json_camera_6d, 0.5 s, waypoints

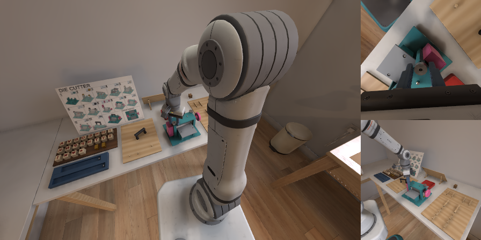R -35 16 686, 0 66 75, -95 -24 21, 32. Base. Camera 657, 0 -66 -75
{"arm": {"position": [-0.035, 0.016, 0.686], "rotation": [-0.316, 0.713, -0.626, -0.949, -0.237, 0.209], "gripper": 0.032}, "base": [0.000, 0.000, 0.000]}

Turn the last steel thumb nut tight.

{"arm": {"position": [-0.035, 0.016, 0.686], "rotation": [0.721, 0.519, -0.459, -0.693, 0.536, -0.483], "gripper": 0.032}, "base": [0.000, 0.000, 0.000]}
